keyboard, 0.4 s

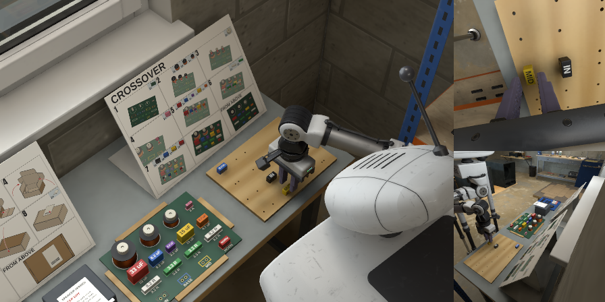R 156 1360 1007, 0 100 0, -70 0 71, 24. Base. Camera 2180, 0 77 63, 100 0 0

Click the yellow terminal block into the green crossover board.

> d1 f19 w1
